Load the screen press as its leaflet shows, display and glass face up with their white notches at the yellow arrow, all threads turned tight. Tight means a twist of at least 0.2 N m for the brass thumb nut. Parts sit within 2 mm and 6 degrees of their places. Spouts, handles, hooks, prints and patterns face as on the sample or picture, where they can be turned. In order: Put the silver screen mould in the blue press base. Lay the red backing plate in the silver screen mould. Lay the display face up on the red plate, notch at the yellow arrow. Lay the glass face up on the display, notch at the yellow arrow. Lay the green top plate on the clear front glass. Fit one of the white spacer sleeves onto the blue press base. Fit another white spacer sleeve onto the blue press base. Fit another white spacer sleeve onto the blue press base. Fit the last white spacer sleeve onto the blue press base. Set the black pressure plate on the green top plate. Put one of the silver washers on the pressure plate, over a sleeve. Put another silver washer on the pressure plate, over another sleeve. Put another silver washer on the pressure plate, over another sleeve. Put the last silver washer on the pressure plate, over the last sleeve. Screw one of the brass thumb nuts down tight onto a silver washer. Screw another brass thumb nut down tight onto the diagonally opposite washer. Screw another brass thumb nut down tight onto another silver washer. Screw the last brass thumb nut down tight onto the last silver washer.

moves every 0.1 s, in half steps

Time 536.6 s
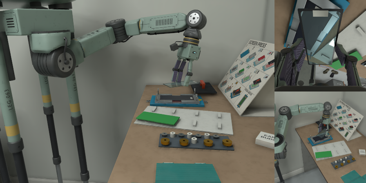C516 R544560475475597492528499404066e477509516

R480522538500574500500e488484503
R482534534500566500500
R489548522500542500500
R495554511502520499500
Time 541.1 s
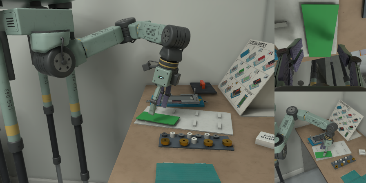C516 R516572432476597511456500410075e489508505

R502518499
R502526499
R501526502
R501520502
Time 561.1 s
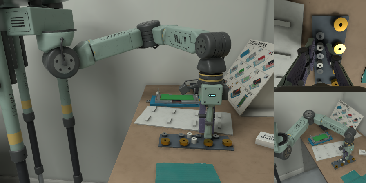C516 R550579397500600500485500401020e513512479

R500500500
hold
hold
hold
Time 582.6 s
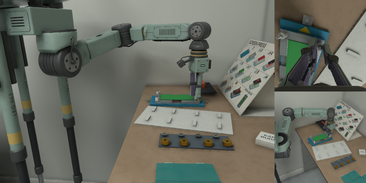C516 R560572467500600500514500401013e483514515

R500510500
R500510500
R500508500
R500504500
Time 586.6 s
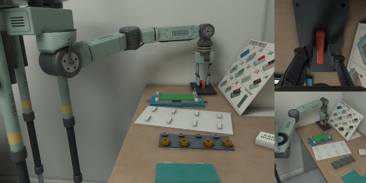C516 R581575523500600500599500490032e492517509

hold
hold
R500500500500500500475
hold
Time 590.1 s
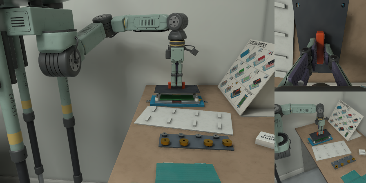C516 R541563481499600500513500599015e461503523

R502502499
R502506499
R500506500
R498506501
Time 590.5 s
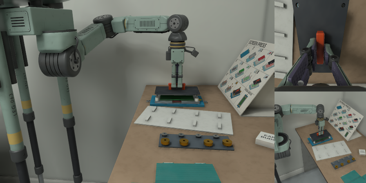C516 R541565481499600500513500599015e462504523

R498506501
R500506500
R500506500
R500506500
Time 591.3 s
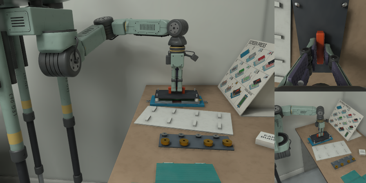C516 R541569481499600500513500599015e462506524

hold
hold
R500498500
hold
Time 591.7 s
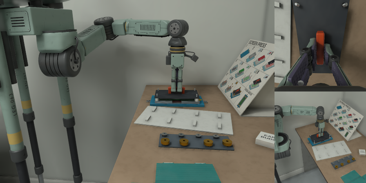C516 R541569481499600500513500599015e462506524

hold
hold
R500500500500500500513
hold
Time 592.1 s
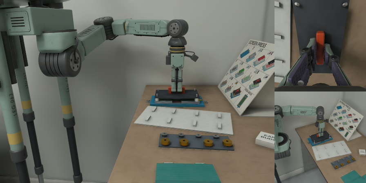C516 R541569481499600500513500599015e462506524

R500498500
hold
hold
R500494500
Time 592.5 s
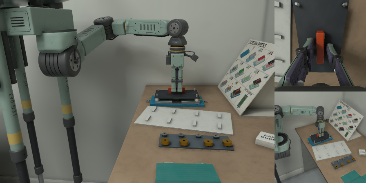C516 R541569481500600500513500599028e462506524

R500482500
R499462498
R497444492
R492444471
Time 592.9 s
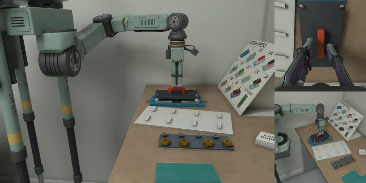C516 R541561480500600500513500599028e461502523

R484454445500500500496
R478472418e524494489
R472490398e539514490
R470508389e546508483
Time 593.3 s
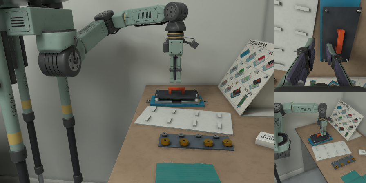C516 R536554464500600500513500599024e466500520

R470516389
R469522391
R469526391498502501500e565516470
R470530392e574528464
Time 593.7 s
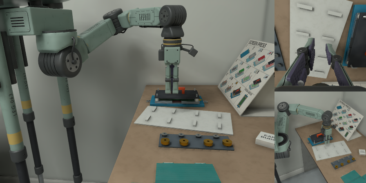C516 R530559440500600501514499599024e478500514

R472534391e575518454
R471536394e569504445
R471536394e568500437
R475536406e561502437
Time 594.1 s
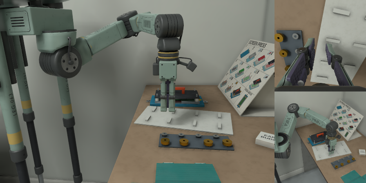C516 R523567416500600501514500599024e494502502

R477534417
R483528439
R491518465
R496510483
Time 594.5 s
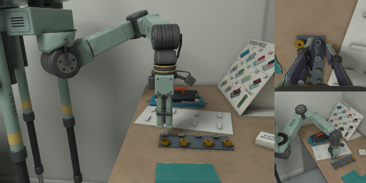C516 R519573402500600500514500599024e504502491

hold
R500500500500502500500
hold
hold
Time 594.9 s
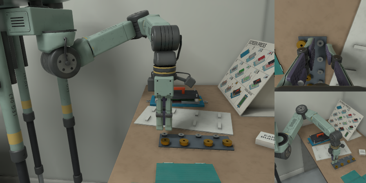C516 R519573402500600500515500599024e504502490

R501510502
R501522502
R500528500
R500526500
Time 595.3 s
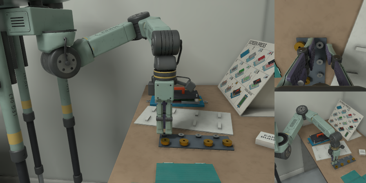C516 R519577402499600500515500599024e505504490

R500518500
R500510500
hold
hold
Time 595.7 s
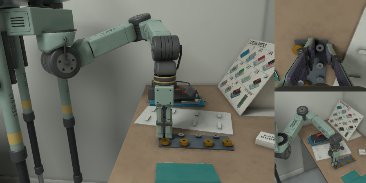C516 R519580402500600500515500599024e505505490

R500500500500500500486
hold
hold
hold
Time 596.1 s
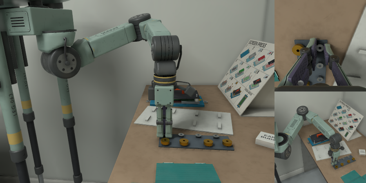C516 R519580402500600500515500599015e505505490

hold
R500500500500500500494
R499498503500500500504
R500492510
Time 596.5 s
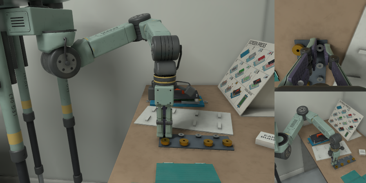C516 R519580402500600500515500599015e505505490

R501484523
R503478547
R502476571
R502474591
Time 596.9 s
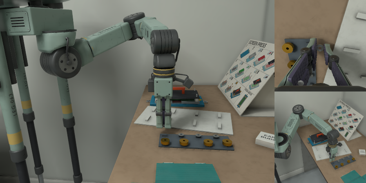C516 R520575412500600500515500599015e498504499

R503474604
R504478609
R502480610e412514570
R503482611
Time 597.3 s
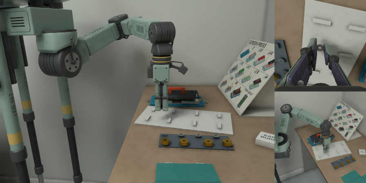C516 R520570435500600500515500599015e479505516

R504484609
R504486609
R504486609
R504488609
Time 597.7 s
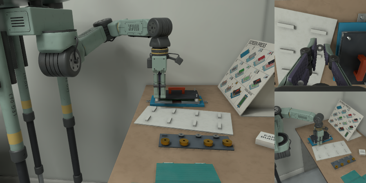C516 R521567459500600500515500599015e460508525

R505490610
R503494611
R503500604
R504506594
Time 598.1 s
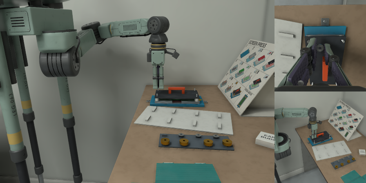C516 R522565480500600500515500599015e445511530

R503512575
R502516545
R502516521
R500508507
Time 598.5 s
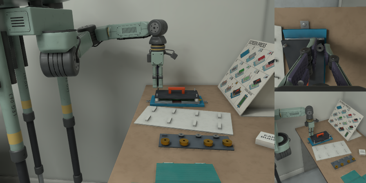C516 R522568494499600500515500599015e440514531

hold
hold
hold
R502502499
R502504499
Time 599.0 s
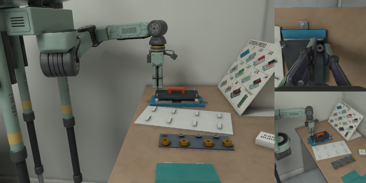C516 R522569495500600500515500599015e440514531

R502508499
R502510499
R500510500
R500508500
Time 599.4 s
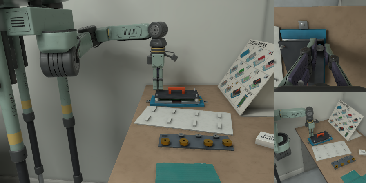C516 R522571495499600500515500599015e440515531

R500510500
R500510500
R500508500
hold
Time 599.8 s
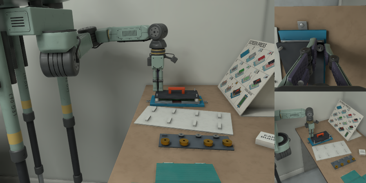C516 R522572495500600500515500599015e440516531

hold
R500500500
hold
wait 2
R500500500500500500510
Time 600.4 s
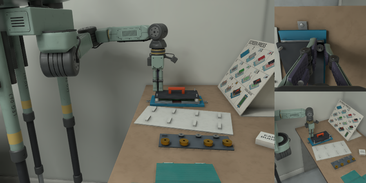C516 R522572495500600500515500599015e440516531

hold
hold
hold
hold
R502492499
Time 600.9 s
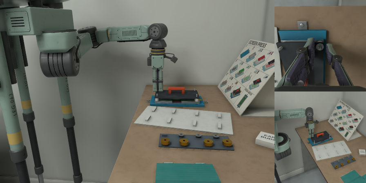C516 R522572495500600500515500599025e440516531

R501480497
R500462493
R502450482
R506450452
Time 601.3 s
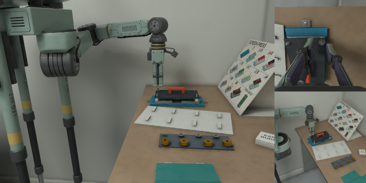C516 R522566493500600500515500599025e441512530

R509462424
R509480404
R511492396
R511500388
